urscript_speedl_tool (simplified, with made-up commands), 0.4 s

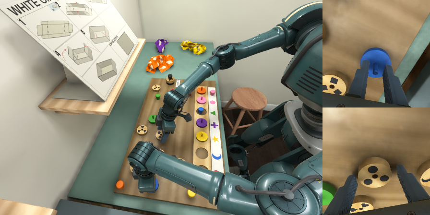R -38 617 414, -28 96 -7, 19 -1 -98, 63. L -76 602 198, 0 100 0, 2 0 -100, 23. Base. Camera 658, -5 73 69, 100 6 0

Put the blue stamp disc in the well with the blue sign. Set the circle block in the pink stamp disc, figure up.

right: speedl(in_tool([0.003, 0.001, 0.011, 0.00, 0.00, 0.00]), a=5)
right: rq_move(201)
left: speedl(in_tool([0.001, -0.002, 0.013, 0.00, -0.01, 0.00]), a=5)
left: rq_move(254)
set_base([0.000, 0.000, 0.000])
